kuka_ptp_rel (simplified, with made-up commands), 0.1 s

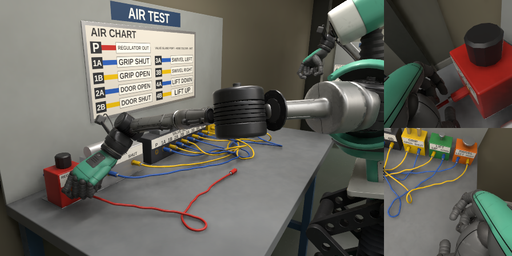R joints 141 109 -85 116 -74 108 -143, 309 -423 283, -18 40 -90, 93 -21 -29, 20, tips 16 22 106, 17 72 108, 6 43 74, -10 40 66, -22 40 59. L joints 104 56 -110 68 -125 69 -65, 647 526 35, 30 0 -95, -7 -100 -2, 11, tips 17 -29 106, 17 -66 107, 6 -44 72, -10 -41 63, -22 -40 57. Torso joints 196. Base. Camera 35 917 404, 54 -80 -27, -83 -56 0

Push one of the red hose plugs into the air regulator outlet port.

R: GRIP(20.6)
L: PTP_REL {A1 1.07, A2 1.32, A3 0.22, A4 2.00, A5 -0.25, A6 1.20, A7 -0.17}
L: GRIP(22.7)
L: SET_thumb({thumb_x -0.8, thumb_y -1.2, thumb_z -0.3})
L: SET_index({index_x -0.2, index_y 1.8, index_z -0.1})
L: SET_little({little_x 0.5, little_y -0.3, little_z 2.5})
